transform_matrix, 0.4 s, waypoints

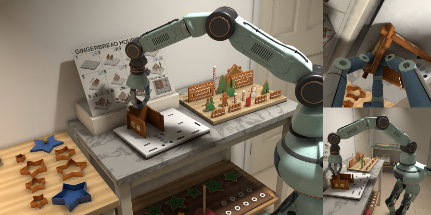R 645 -37 981, 7 -4 -100, -80 59 -8, 6, tips 0 -15 147, 6 6 146, -7 6 146. Camera 101 1226 1628, 30 -85 -44, -95 -31 -5
matrix: -0.589 -0.804 0.073 0.645 -0.808 0.588 -0.038 -0.037 -0.013 -0.082 -0.997 0.981; gripper: 0.006; thumb: 0.000 -0.015 0.147; index: 0.006 0.006 0.146; middle: -0.007 0.006 0.146

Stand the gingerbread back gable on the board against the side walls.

matrix: -0.589 -0.804 0.073 0.645 -0.808 0.588 -0.038 -0.037 -0.013 -0.082 -0.997 0.980; gripper: 0.023; thumb: 0.000 -0.020 0.147; index: 0.016 0.010 0.146; middle: -0.015 0.010 0.146
